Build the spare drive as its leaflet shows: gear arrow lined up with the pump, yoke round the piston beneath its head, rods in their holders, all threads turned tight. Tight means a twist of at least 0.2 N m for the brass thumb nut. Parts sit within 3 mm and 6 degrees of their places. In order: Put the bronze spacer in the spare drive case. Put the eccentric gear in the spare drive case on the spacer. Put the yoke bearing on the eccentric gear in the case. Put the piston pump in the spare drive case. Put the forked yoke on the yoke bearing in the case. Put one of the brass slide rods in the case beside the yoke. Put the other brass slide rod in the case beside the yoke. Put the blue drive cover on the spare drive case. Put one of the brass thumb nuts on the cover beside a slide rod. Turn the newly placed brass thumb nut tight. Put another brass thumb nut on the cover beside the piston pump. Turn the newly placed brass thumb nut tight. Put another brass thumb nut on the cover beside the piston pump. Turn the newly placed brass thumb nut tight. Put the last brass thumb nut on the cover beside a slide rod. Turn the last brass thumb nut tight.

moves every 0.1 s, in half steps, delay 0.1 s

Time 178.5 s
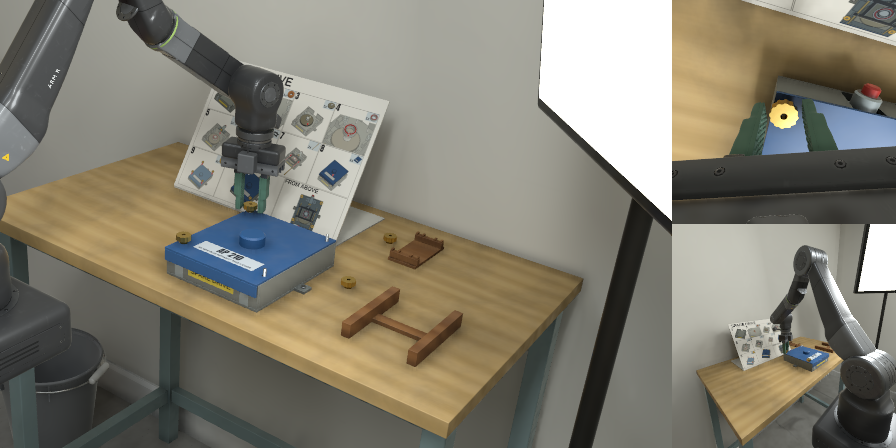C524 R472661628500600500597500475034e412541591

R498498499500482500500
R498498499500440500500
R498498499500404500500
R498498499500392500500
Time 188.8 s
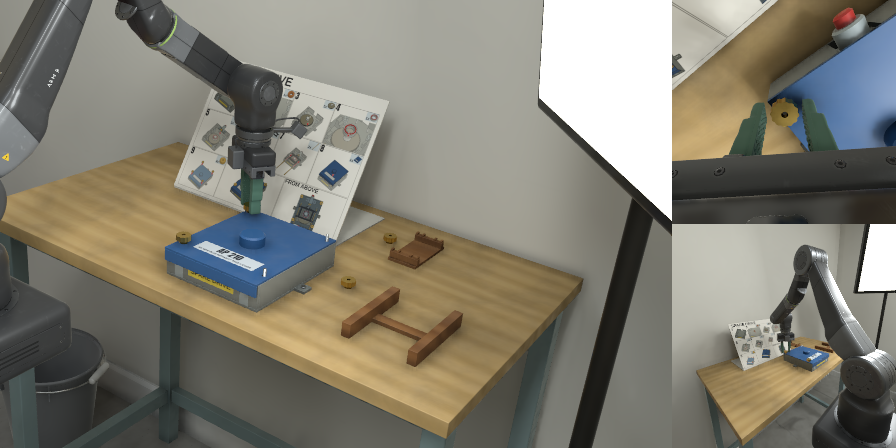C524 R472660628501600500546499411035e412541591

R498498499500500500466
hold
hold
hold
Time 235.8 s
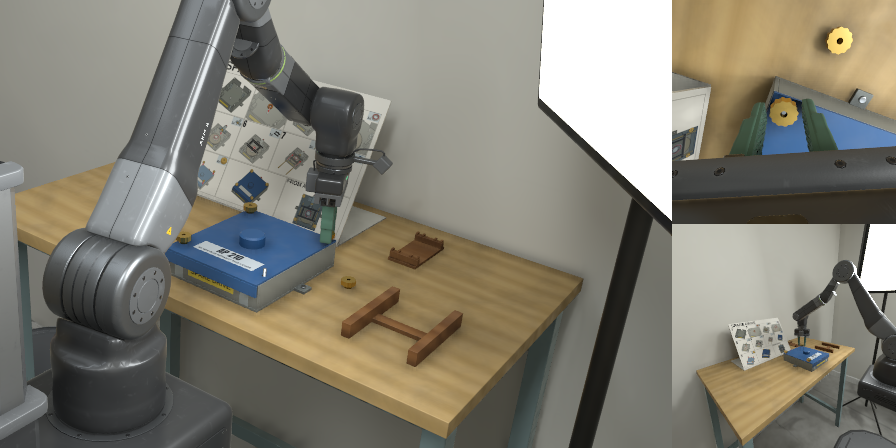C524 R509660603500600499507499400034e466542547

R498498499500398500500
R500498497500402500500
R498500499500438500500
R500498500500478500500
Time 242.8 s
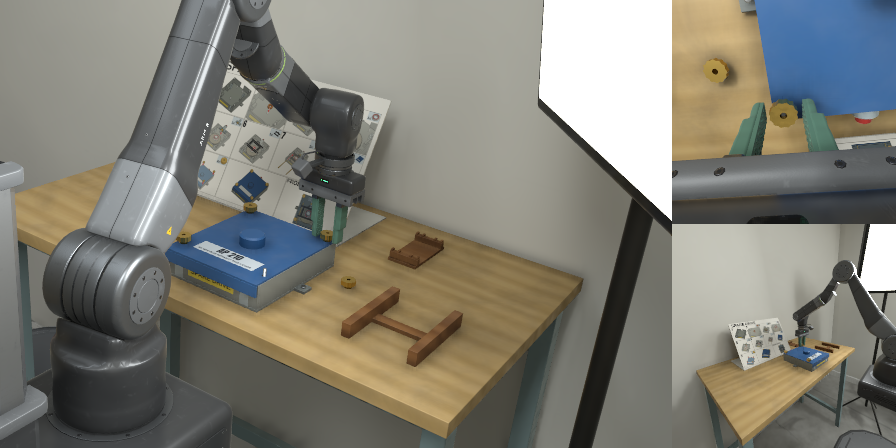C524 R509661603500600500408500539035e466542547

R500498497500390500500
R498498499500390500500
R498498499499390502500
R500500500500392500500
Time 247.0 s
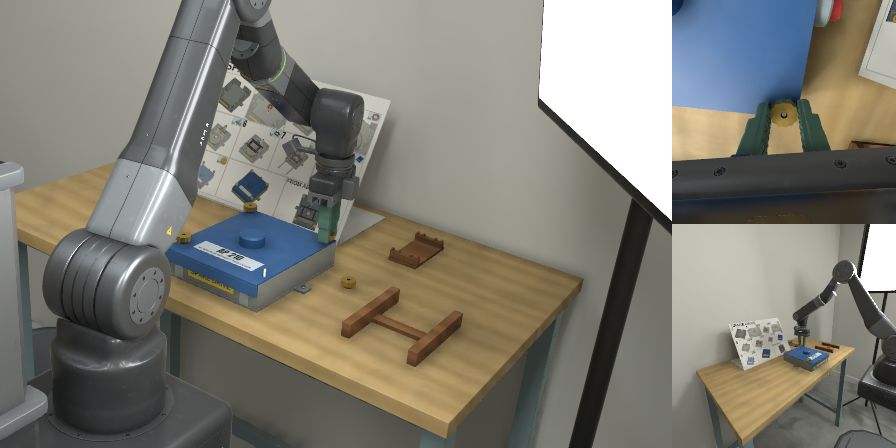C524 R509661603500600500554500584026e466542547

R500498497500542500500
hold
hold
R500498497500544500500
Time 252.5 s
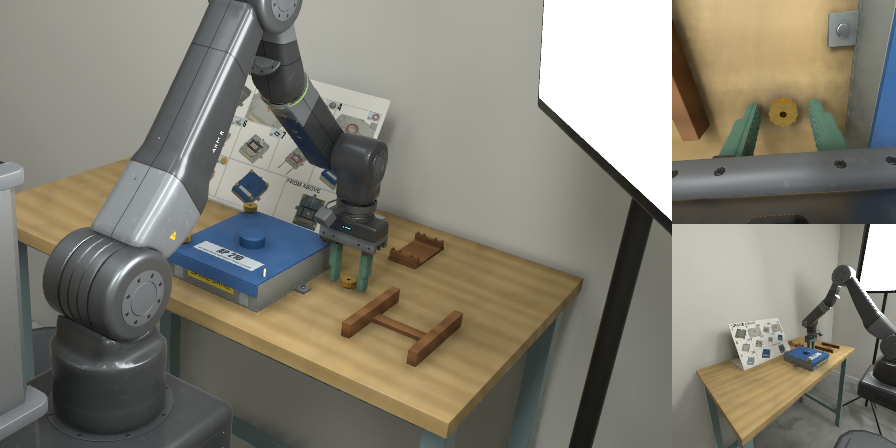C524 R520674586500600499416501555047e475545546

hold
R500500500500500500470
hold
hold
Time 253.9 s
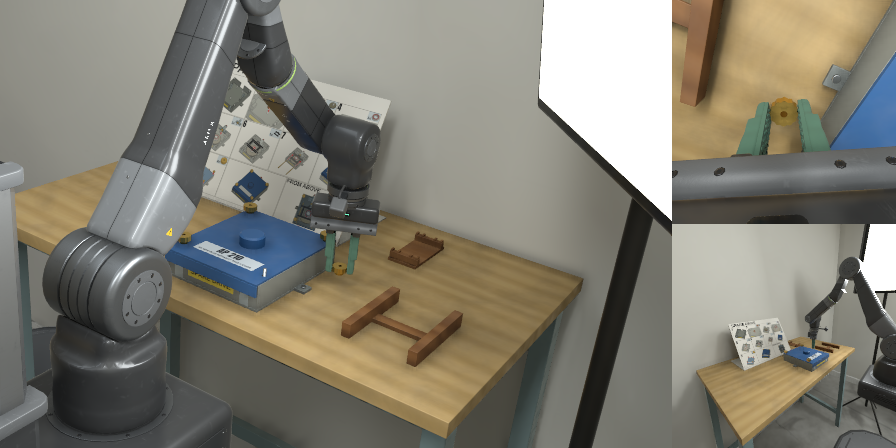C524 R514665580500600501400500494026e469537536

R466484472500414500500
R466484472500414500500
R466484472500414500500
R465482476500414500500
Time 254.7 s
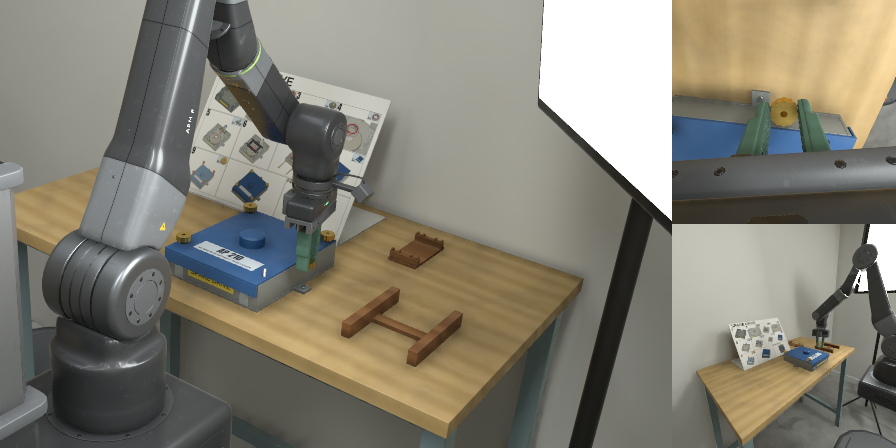C524 R499658569500600501480501402026e458529525

R459482484500414500500
R460482485500414500500
R459484487500414500500
R461486488500418500500
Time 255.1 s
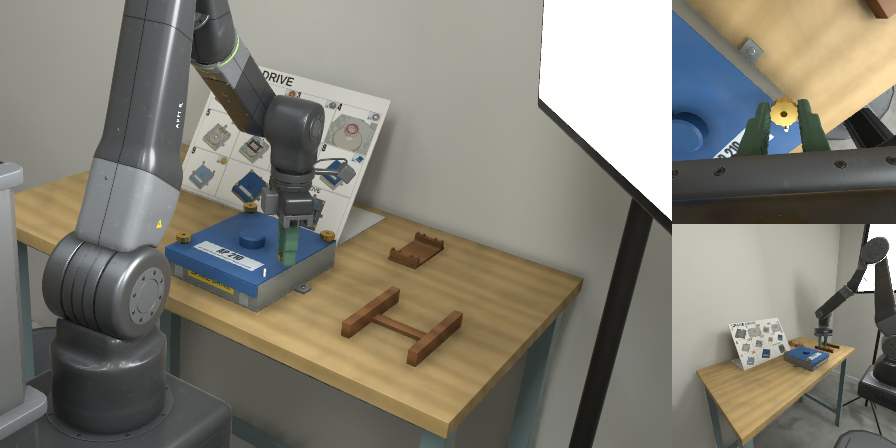C524 R490655566500600501544501410026e452526518

R465490489500426500500
R474502491500446500500
R484512494500466500500
R493510496500484500500
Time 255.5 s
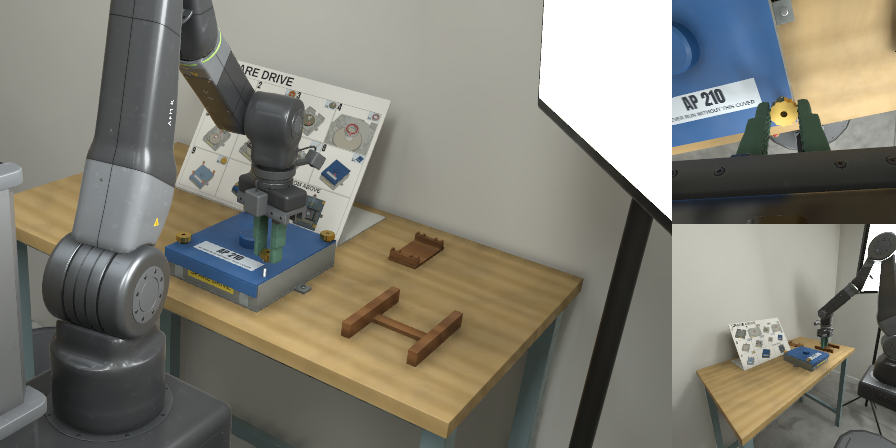C524 R484655564500600501577500437026e449525516

hold
hold
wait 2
R500500500
R502500501
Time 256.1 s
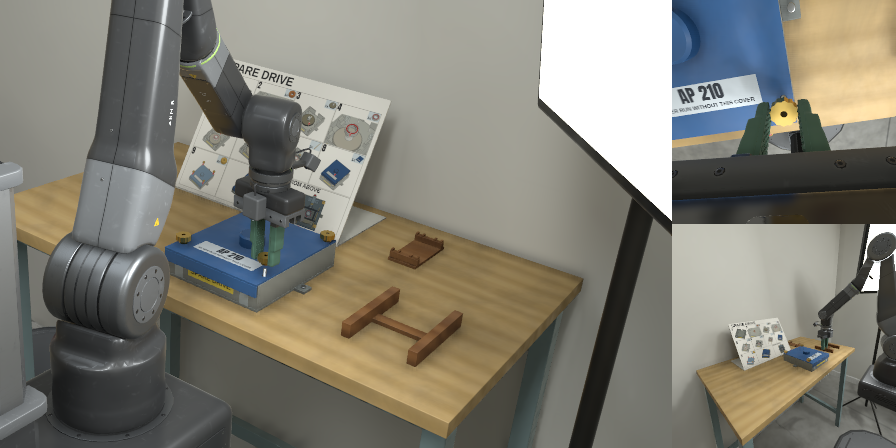C524 R484655564500600501579500438026e449525516

R500500500500498500500
hold
hold
hold
R500502500
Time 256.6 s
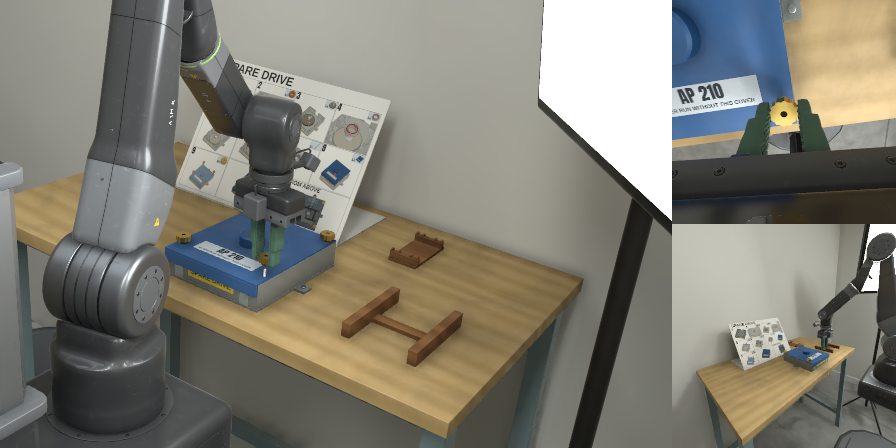C524 R484655564500600501579500439026e449525517

R498506499
R498508499500502500500
R500508497
R500510497
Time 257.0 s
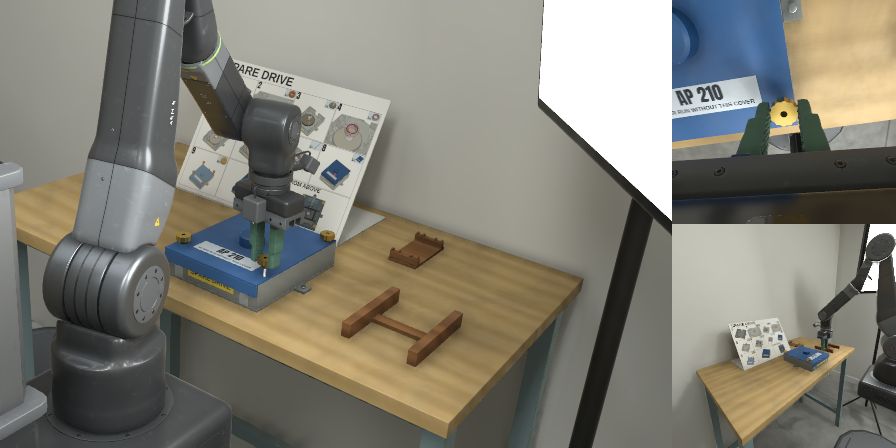C524 R484657564500600501579500438026e450525518

R498510499
R500510500
R500510500
R500506497
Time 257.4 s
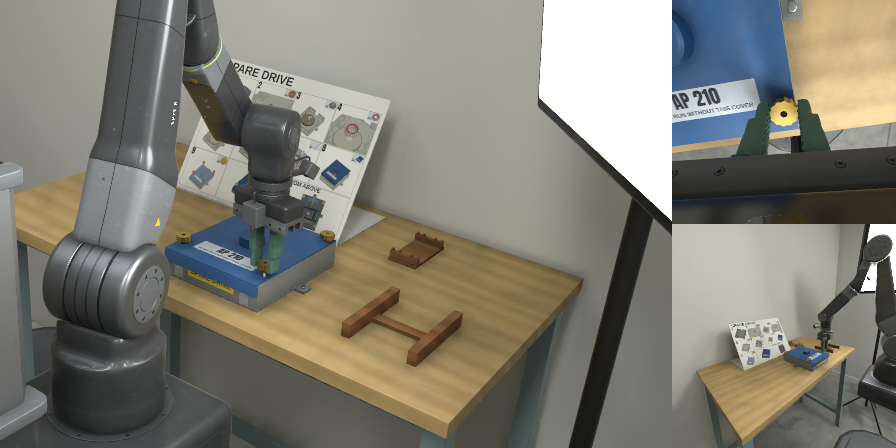C524 R484659564500600500579500438026e451526520

R500502497
hold
hold
R498500499500546500500
R498500499499592502500
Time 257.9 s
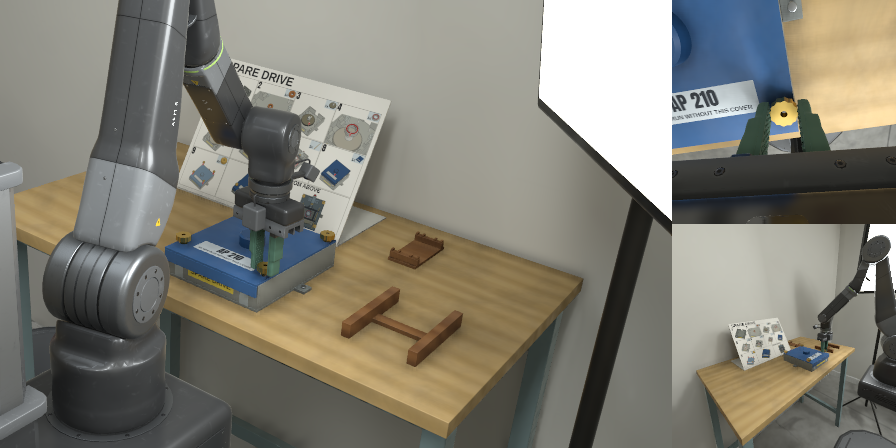C524 R484660564500600501576500435026e451526520

R498500499499608502500
R500500497500610500500
R500500497500610500500
R500500497499610502500
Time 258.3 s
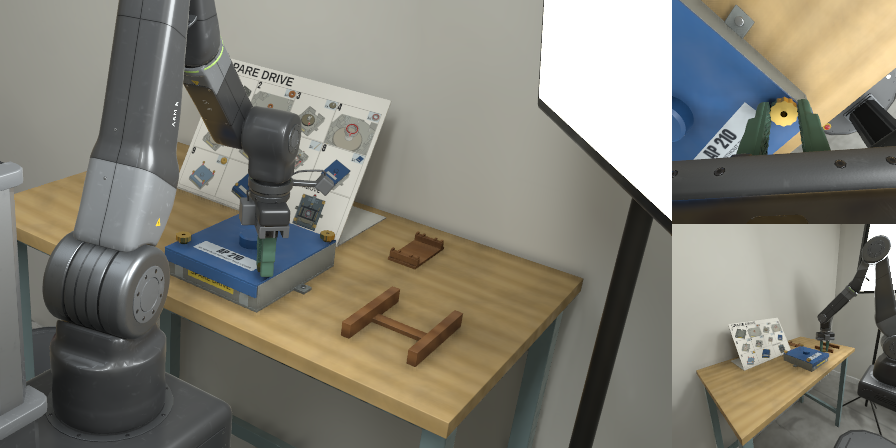C524 R484660564500600500504500400026e451526521

R500502497499610502500
R500502497500610500500
R500502497500610500500
R500502497499610502500
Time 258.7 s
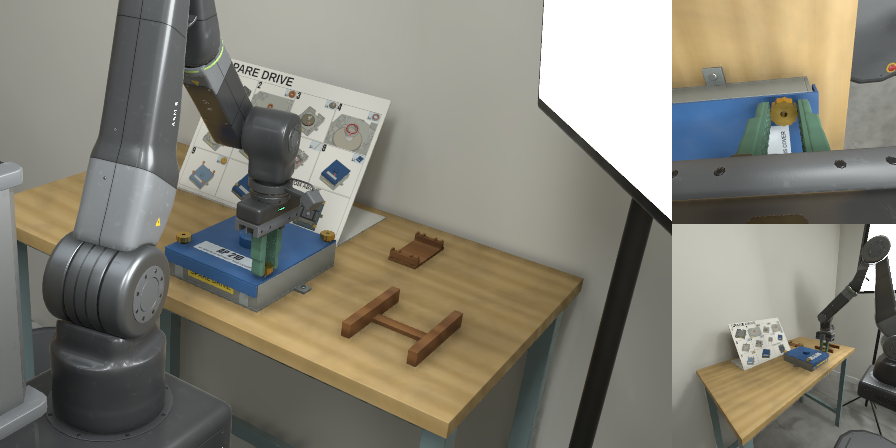C524 R484660564500600501428500430026e451526521

R500502497499610502500
R500502497500610500500
R500502497499610502500
R500502497500610503500
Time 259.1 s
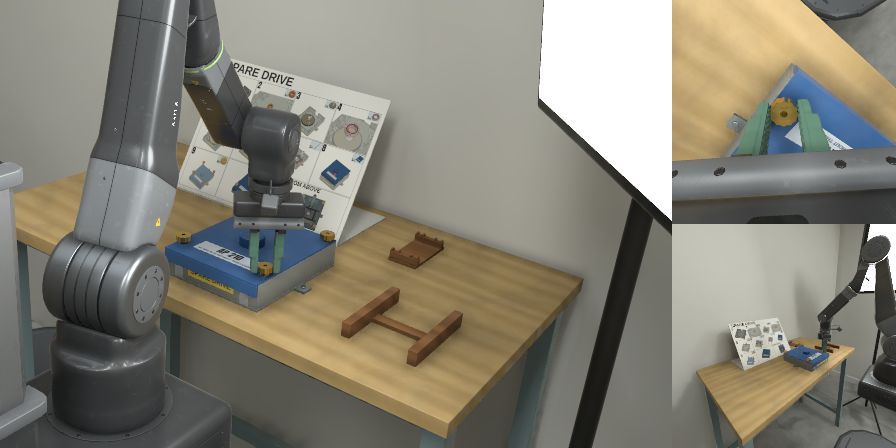C524 R484660564500600500400500506026e451526521

R498502496500610500500
R498502496499610502500
R498502496500610503500
R498502496499610502500
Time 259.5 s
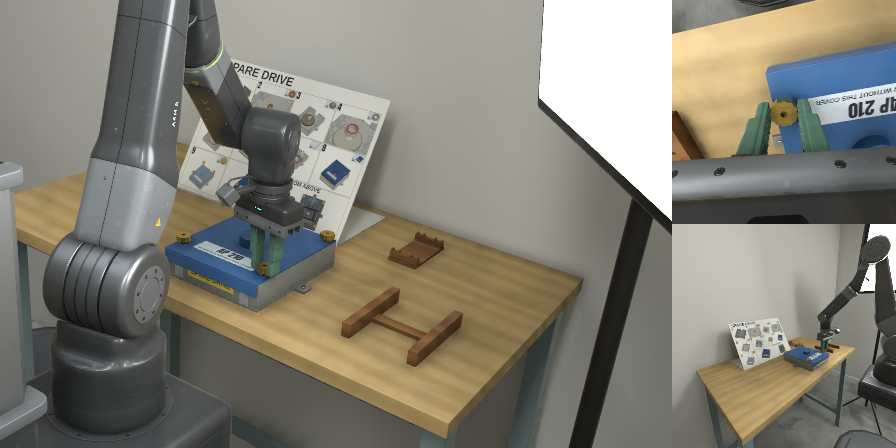C524 R484660564500600500438500578026e451526521

R498502499499610502500
R498502499500610500500
R498502499500610500500
R498502499500610503500
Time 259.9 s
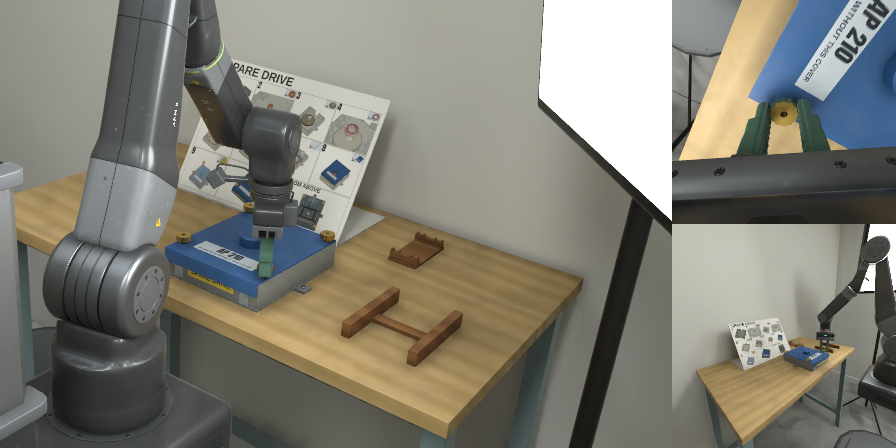C524 R484660564500600500517500599026e451526521

R498502499502610501500
R498502499500610500500
R498502499499610502500
R498502499499604502500
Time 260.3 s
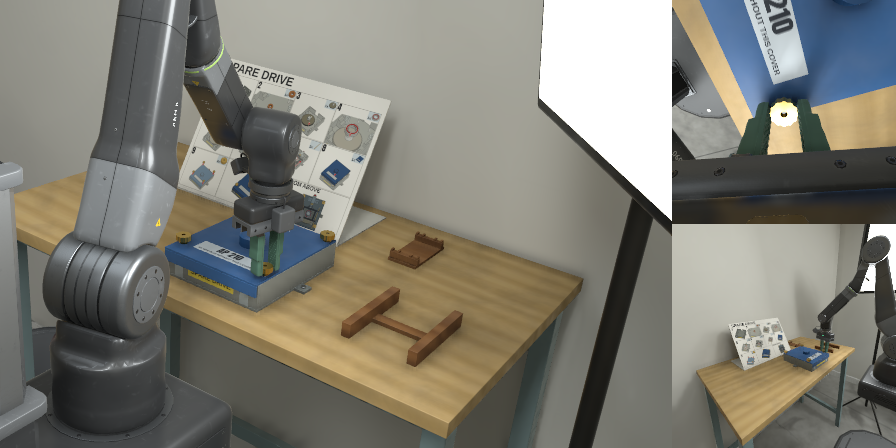C524 R484660564500600500584500554026e451526521

R498502499500564500500
R498502499500522500500
hold
hold
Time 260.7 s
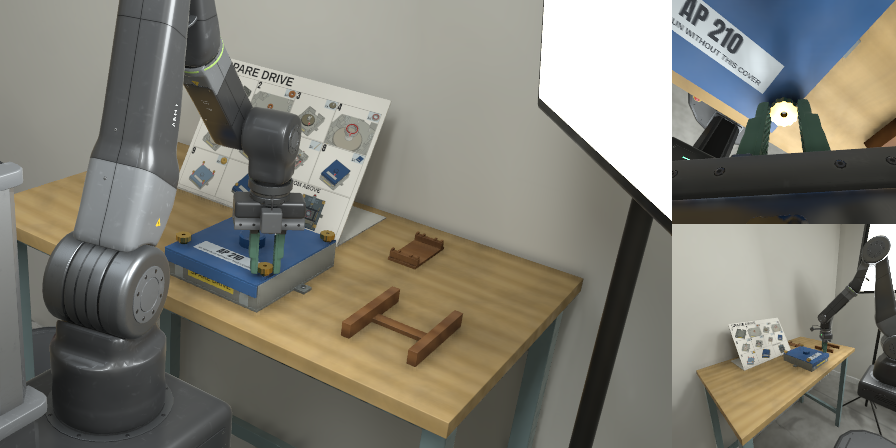C524 R484660564500600500599500517026e451526521

R498500499500500500500
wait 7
R498498499500500500510
R498500499500500500509
hold
hold
hold
hold
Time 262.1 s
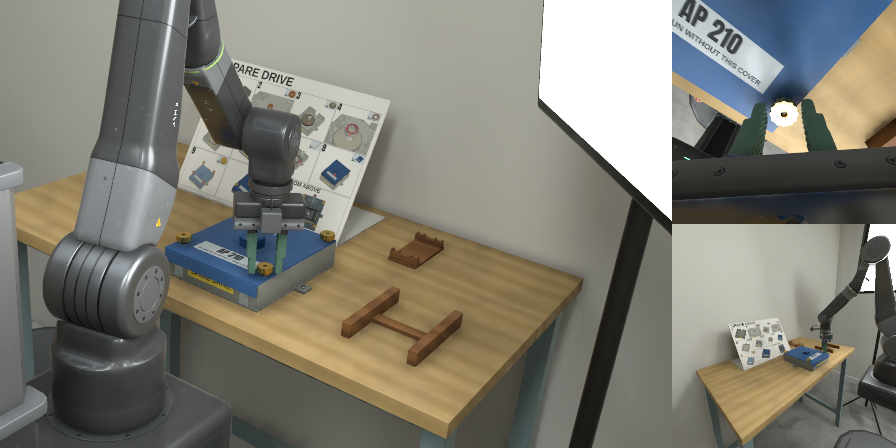C524 R484660564500600500599500517035e451526521

hold
R500498500500472500500
R500500500500430500500
R500502497500404500500
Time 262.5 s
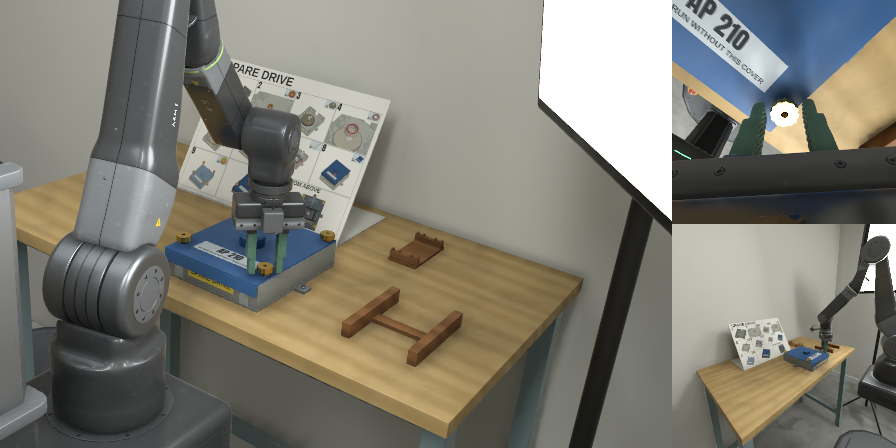C524 R484660564500600500591500541035e451526521

R500500497500398500500
R500498500500398500500
R500500500500398500500
R498500499500398500500
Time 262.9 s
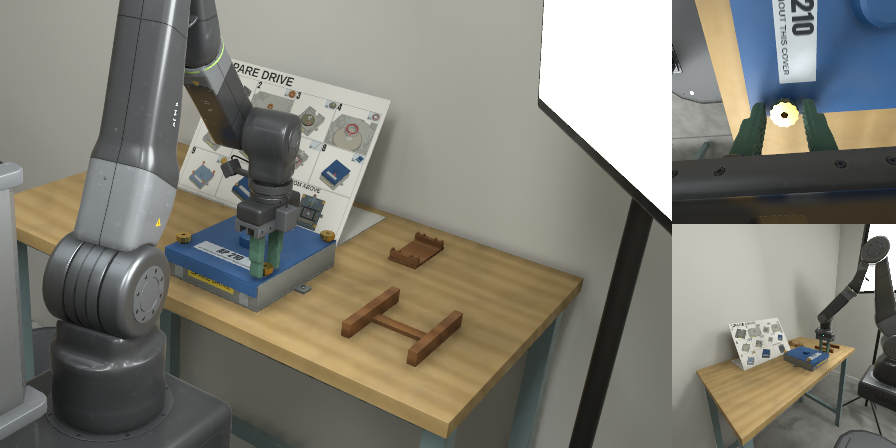C524 R484660564500600500537500593035e451527521

R498500499500398500500
R500498497501398498500
R501500498501398498500
R500500500500398500500
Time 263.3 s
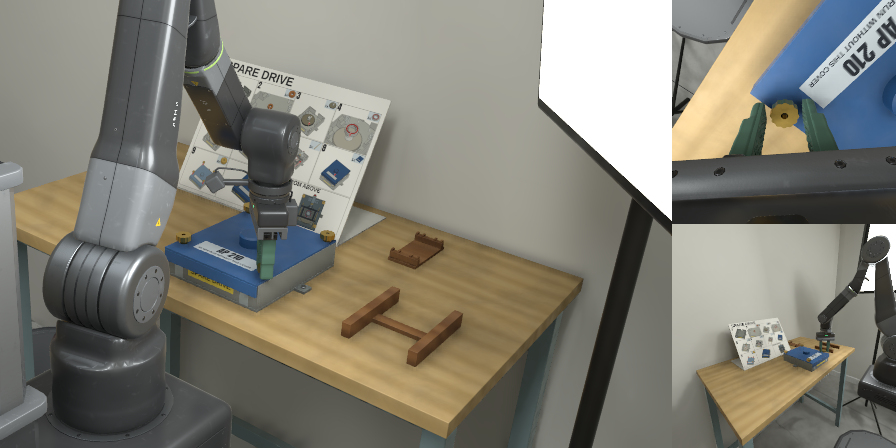C524 R484660564500600500461500592035e451526521

R500500500500398500500
R498498499500398500500
R500498497500398500500
R500500500500398500500
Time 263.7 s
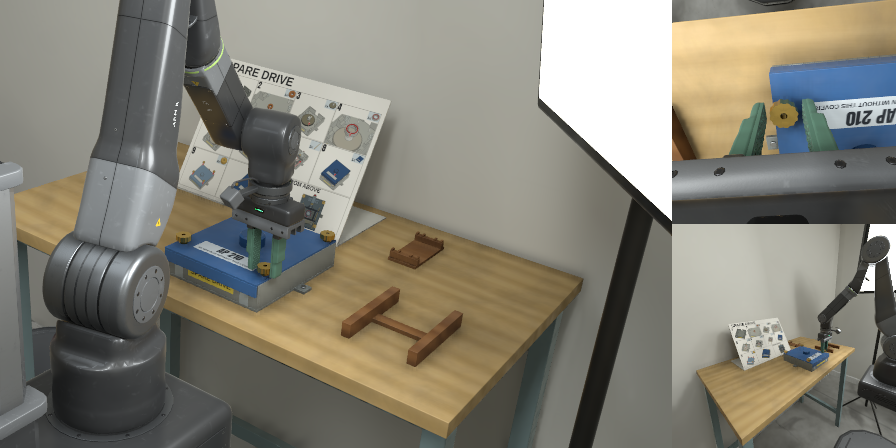C524 R484660564500600500407500538035e451526521

R500500500500398500500
R498498499501398498500
R500498497501398498500
R500500497500398500500
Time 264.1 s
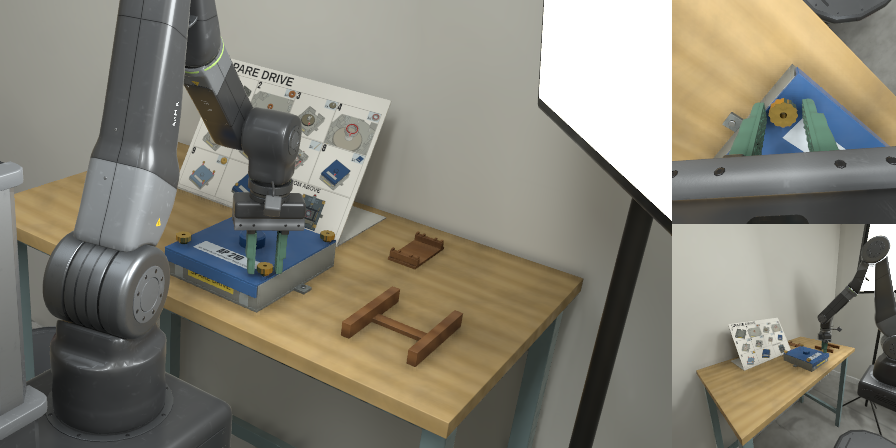C524 R484660564500600501408500462035e451526521

R500500500500398500500
R500500500501398498500
R498500499501398498500
R498498499500398500500
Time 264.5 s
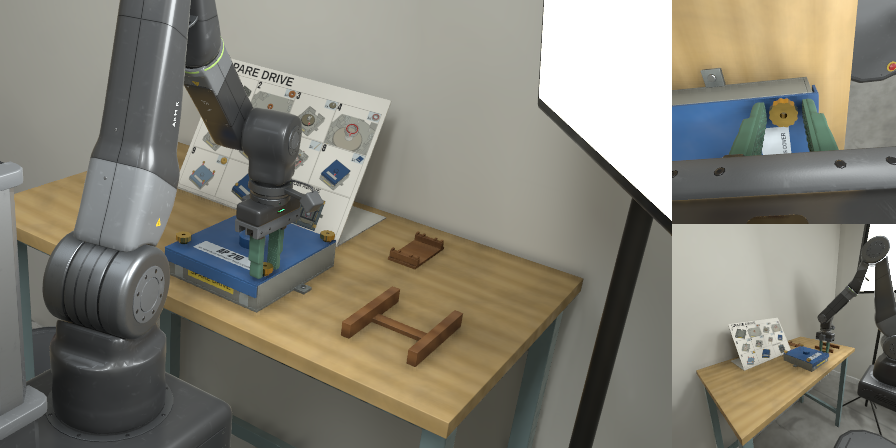C524 R484660564500600501461500408035e451526521

R500498500500398500500
R501500498501398498500
R500500497501398498500
R498498499500398500500
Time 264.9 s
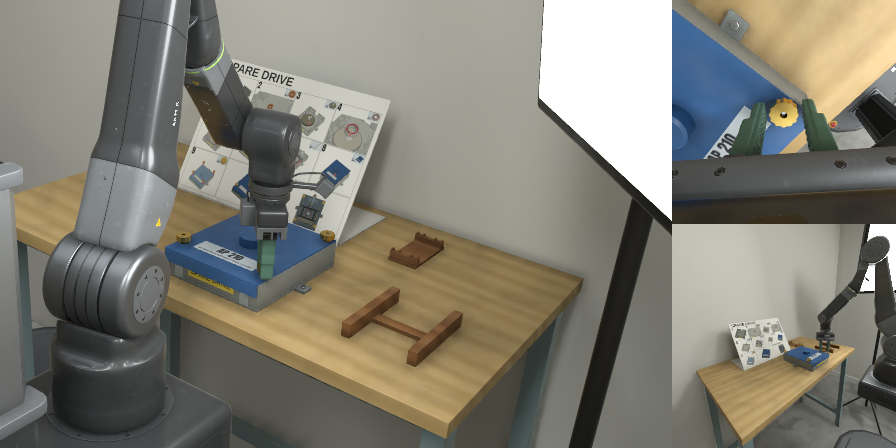C524 R484660564500600500537501407035e451526521

R500498500500398500500
R500500500500426500500
R500500497500468500500
hold
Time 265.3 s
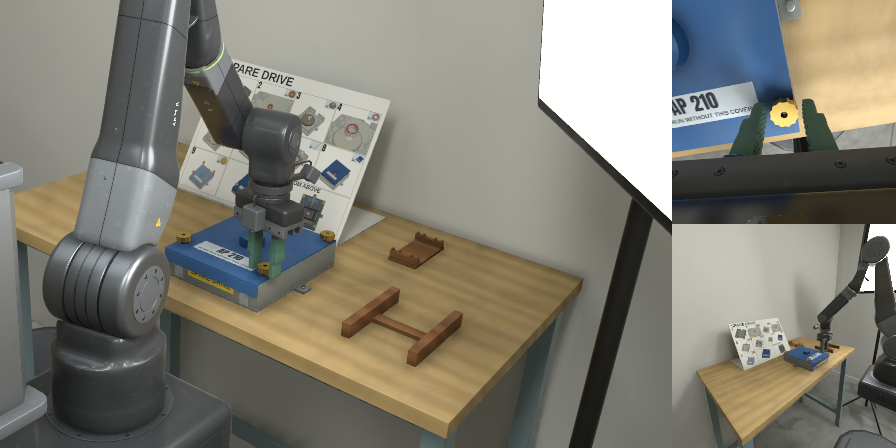C524 R484660564499600500579500438035e451526521

R500500500500500500466
R500500500
hold
hold
hold
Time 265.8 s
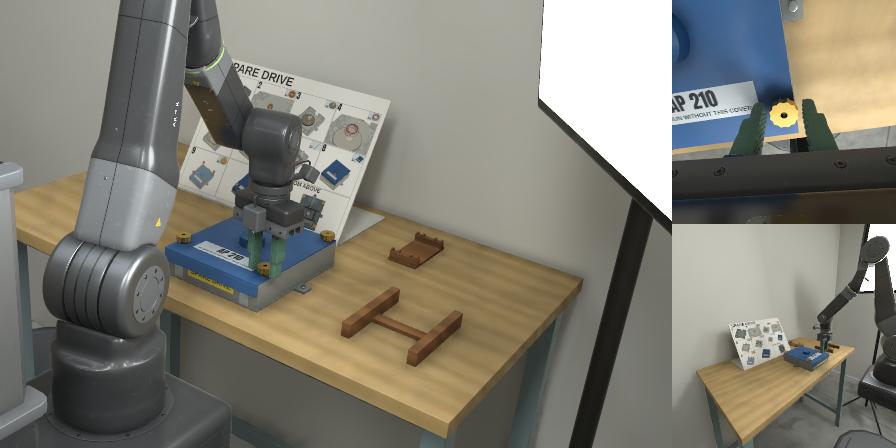C524 R484660564499600500579500439035e451527521

hold
hold
hold
hold
R498498499500528500500
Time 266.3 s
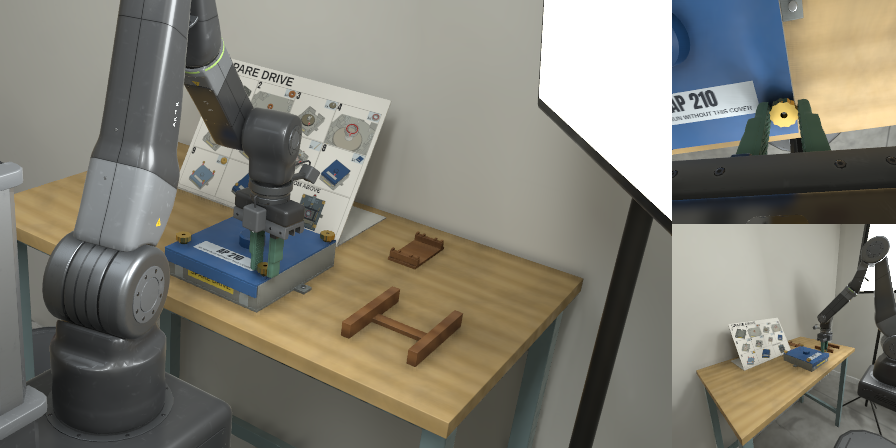C524 R484660564499600500579500439026e451527521

R498498499500574500500
R498498499500602500500
R498498499500608500500
R500498497500610500500
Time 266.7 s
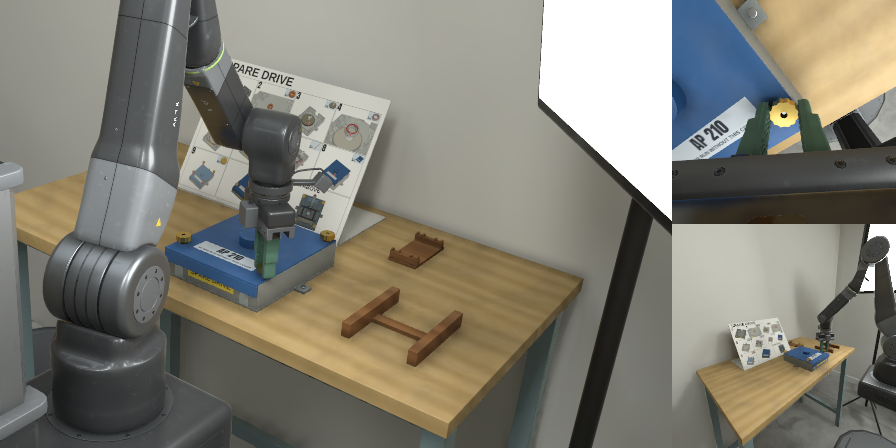C524 R484660564500600500523500403026e451526521

R500498497500610500500
R500498497500610500500
R500498497500610500500
R500500497499610502500
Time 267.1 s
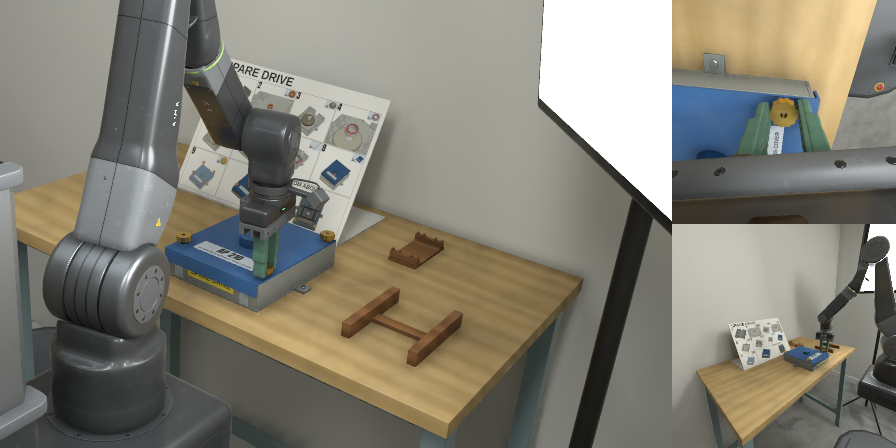C524 R484660564500600500443500418026e451526521

R500500497499610502500
R500500497500610500500
R500500497499610502500
R500500497499610502500
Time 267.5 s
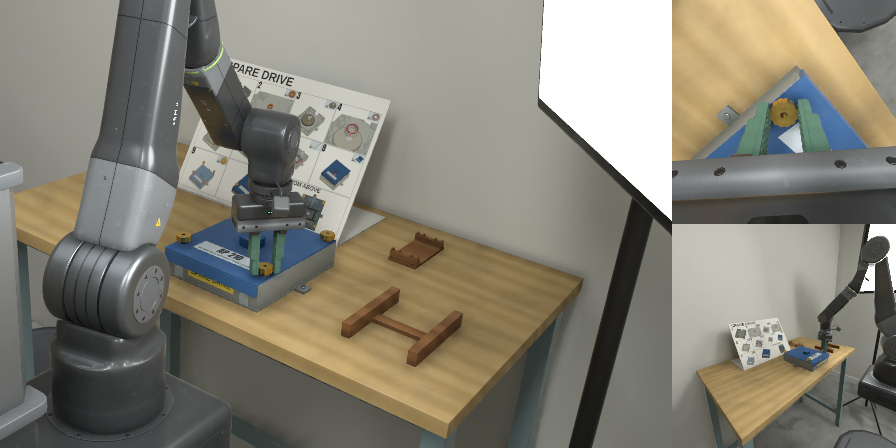C524 R484660564500600500401500487026e451527521

R500500497499610502500
R498500496500610503500
R498500496502610501500
R497500497499610502500
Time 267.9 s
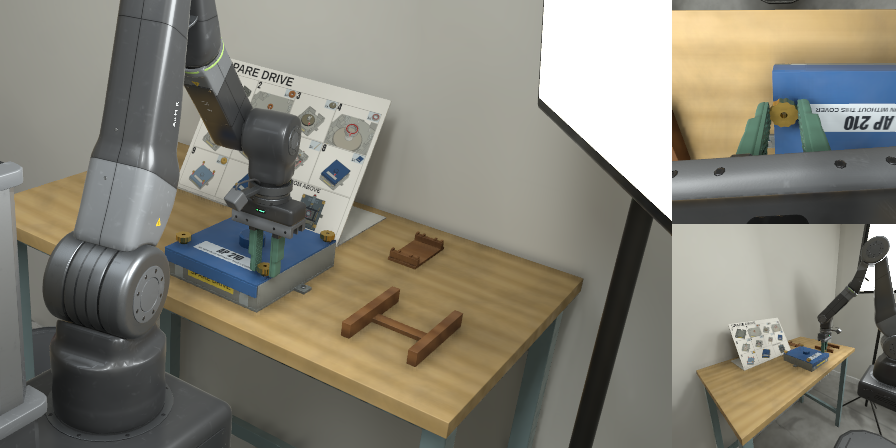C524 R484660564500600501424500565026e451526521

R497500497499610502500
R497500497502610501500
R497500497502610501500
R497500497500612503500
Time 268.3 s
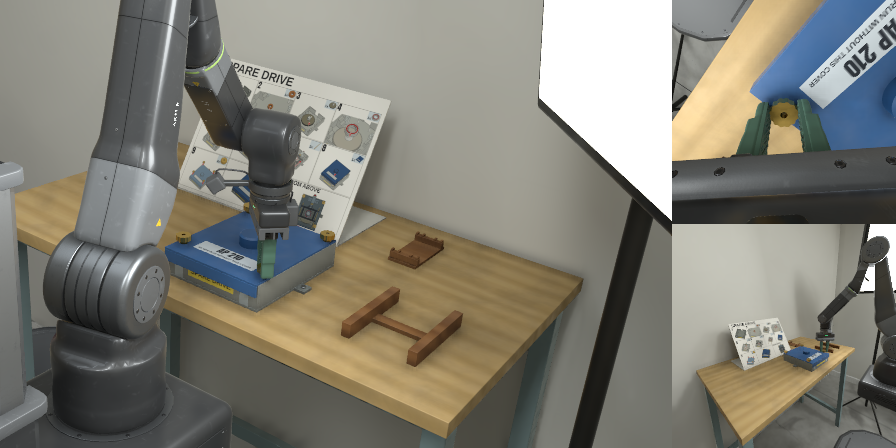C524 R484660564500600500497500600026e451527521

R498500499500612503500
R498500499500610500500
R498500499500610500500
R498500499500610500500
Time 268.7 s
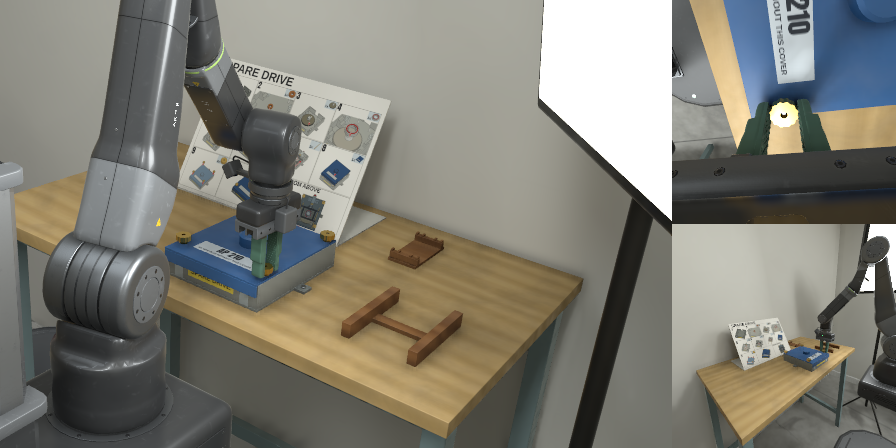C524 R484660564500600500573500568026e451527521

R498500499500610500500
R498500499502580501500
R498500499502536501500
hold
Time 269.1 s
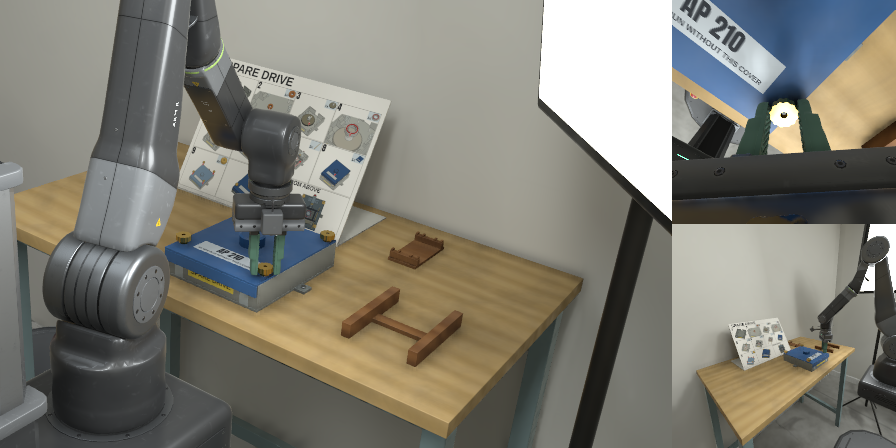C524 R484661564500600501598500518026e451527521

hold
R498500499499500502510
R498500499499500502508
hold
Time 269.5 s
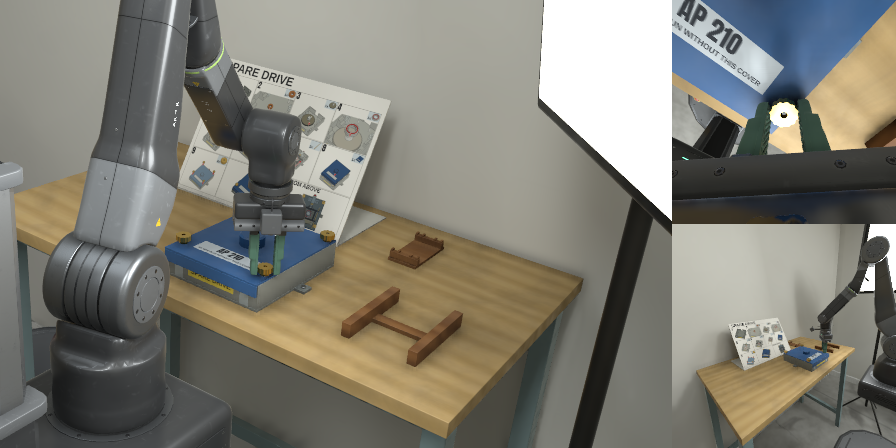C524 R484661564500600500598500517026e451527521

hold
hold
hold
R500498500500488500500
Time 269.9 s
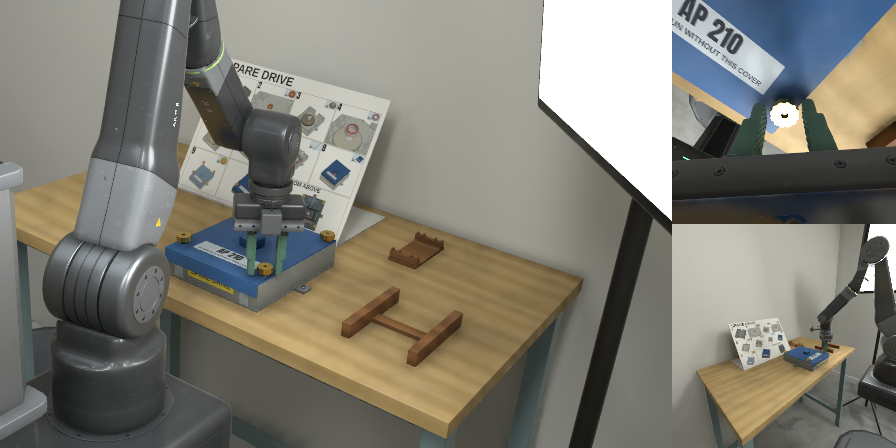C524 R484661564499600500598501517034e451527521

R500498500501448498500
R498498499501410498500
R500500497500394500500
R500500497500390500500
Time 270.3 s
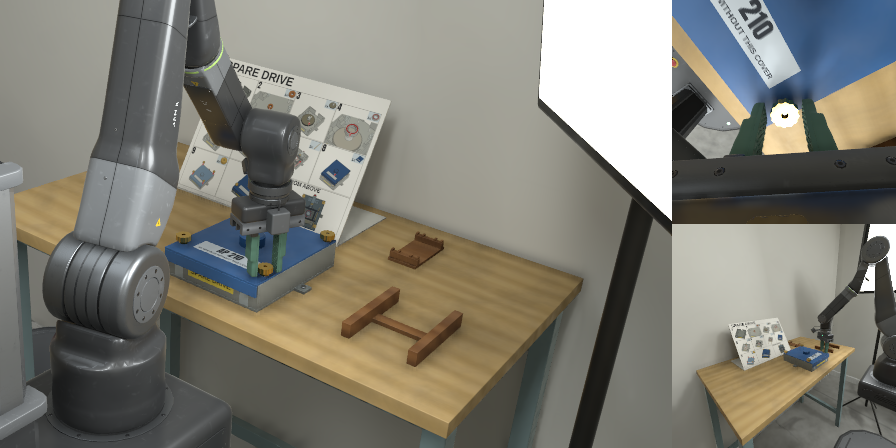C524 R484660564500600500573500568034e451527521

R500500500500390500500
R500498500500390500500
R498498499500390500500
R498498499500390500500
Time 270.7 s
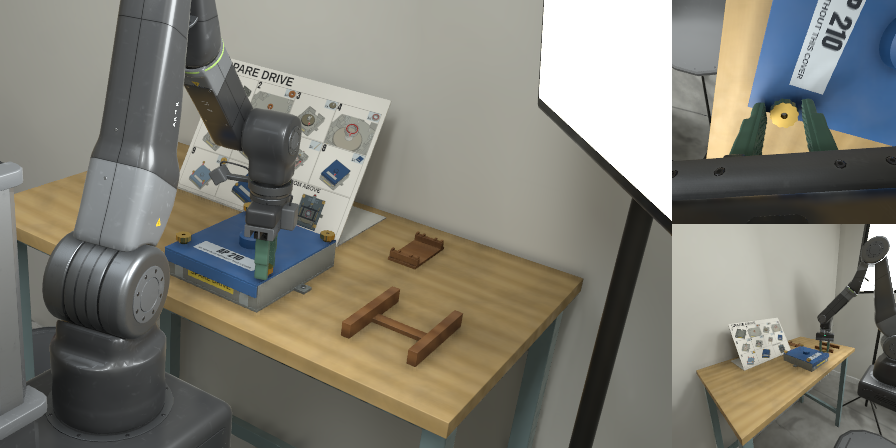C524 R484660564500600500498500600034e451527521

R500500497500390500500
R501500498501390498500
R500500500501390498500
R498498499500390500500
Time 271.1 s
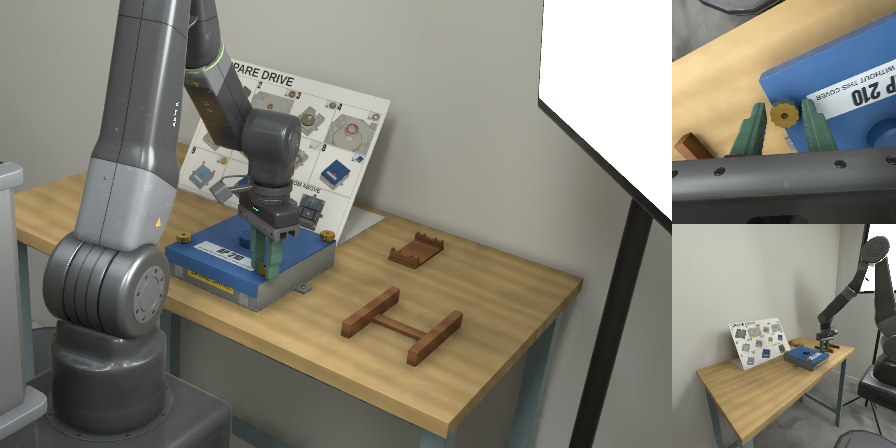C524 R484660564500600501424500565034e451526521

R498498499500390500500
R500498500500390500500
R501500498500390500500
R501500498500390500500
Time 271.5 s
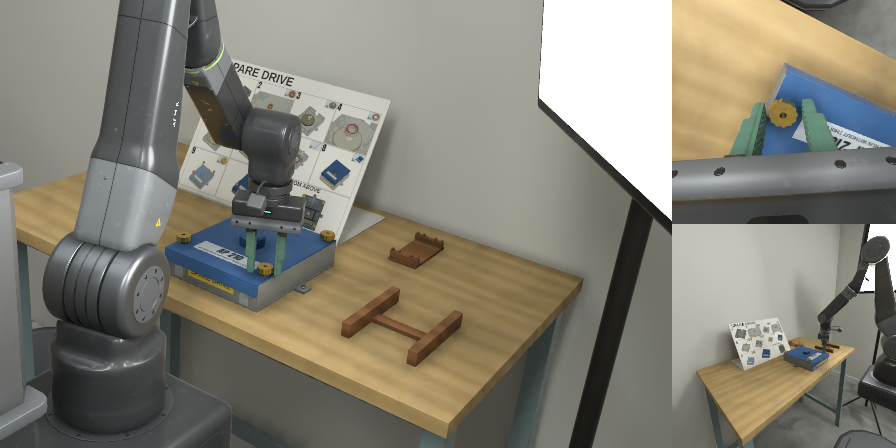C524 R484660564499600500401499487034e451527521

R498498499501390498500
R498498499501390498500
R498500499501390498500
R500500500500390500500
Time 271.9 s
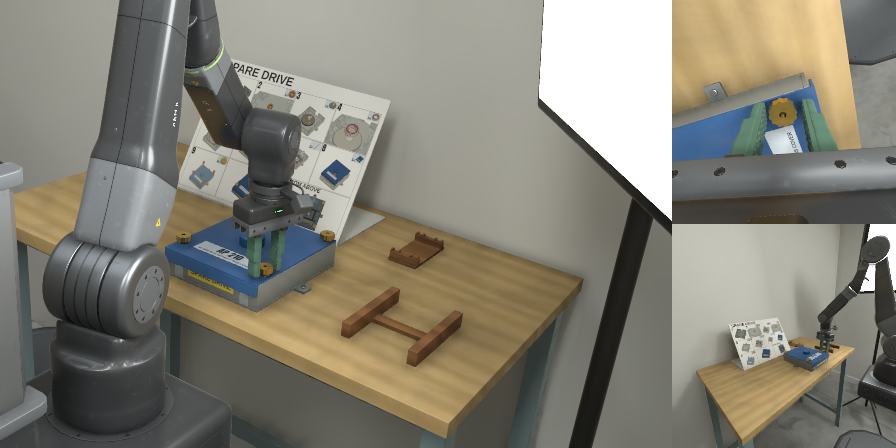C524 R484660564500600501443500418034e451526521

R501498498500390500500
R501498498501390498500
R498500499501390498500
R498500499500390500500
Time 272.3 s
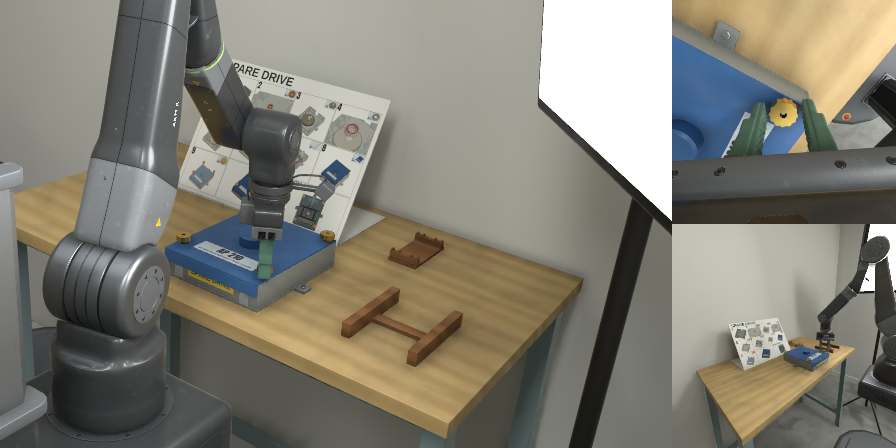C524 R484660564500600500523501403034e451526521

R498500499500392500500
R500498500501402498500
R501498498501440498500
R500498497500480500500
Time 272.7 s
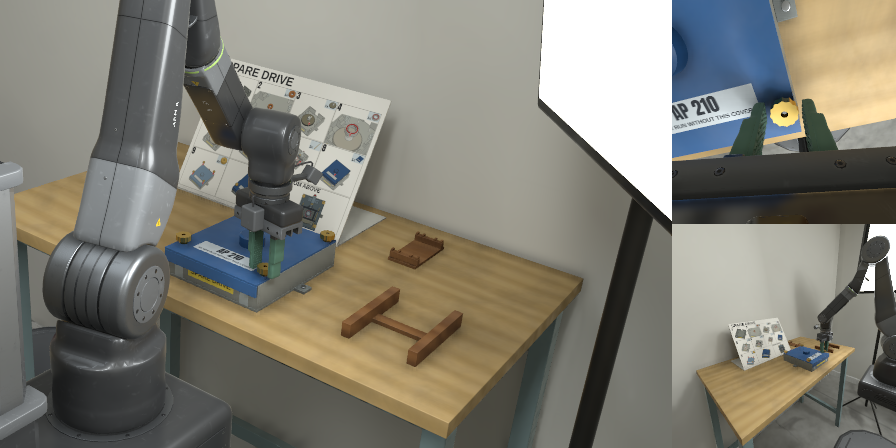C524 R484660564500600500578500438034e451526521

R498500499
R500500500500502500466
hold
hold
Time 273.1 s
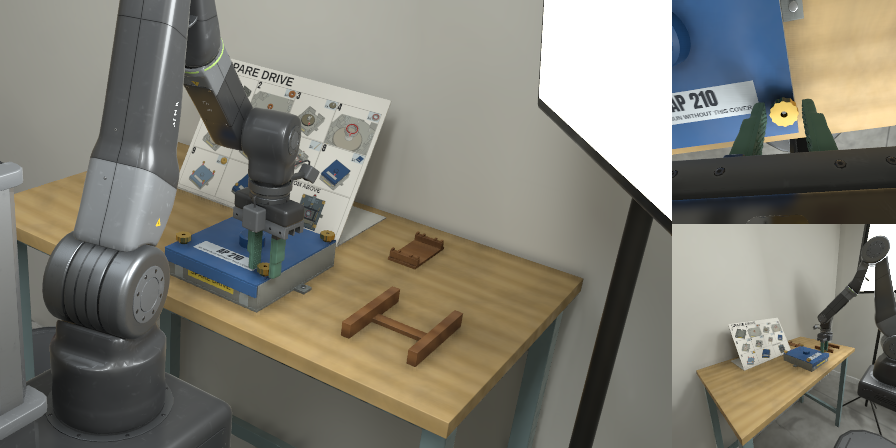C524 R484660564500600500579500439026e451526521

hold
R498500499500510500500
R498500499500550500500
R498500499500590500500
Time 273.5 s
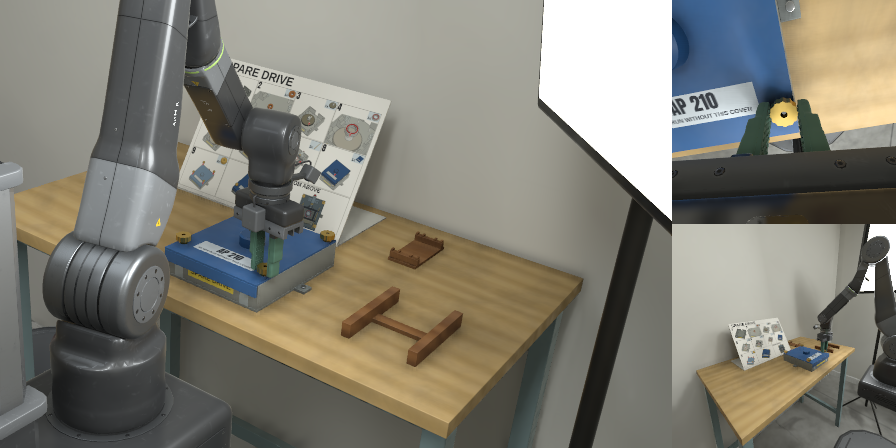C524 R484660564500600500568500426025e451526521

R498500499500608500500
R498500499500610500500
R498500499500610503500
R500500497500610503500
